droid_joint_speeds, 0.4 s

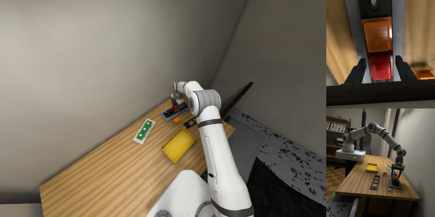R joints -52 62 62 0 56 -116, 485 551 931, 0 -1 -100, -21 -98 1, 59. Torso joints 606. Base. Head 45 50. Camera -22 204 1633, 46 45 -77, 71 -71 0

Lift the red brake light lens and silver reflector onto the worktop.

[0.00, 0.00, 0.00, 0.00, 0.00, 0.00, 0.63, 0.000, 0.000, 0.000, 0.000, 0.00, 0.00]
